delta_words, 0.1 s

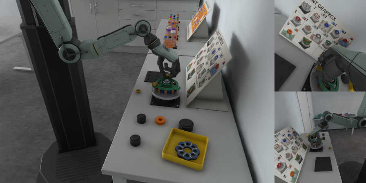R 144 496 928, 0 100 0, 98 0 -21, 15, tips 16 40 148, 31 73 149, 8 75 150, -13 49 75. Base. Camera 603, -1 54 84, 100 2 0

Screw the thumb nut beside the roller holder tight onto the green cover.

R right 1 up 1 tipnear 1 cw 16 close 15t508528489i497486495m499484493r500500497 B500500500
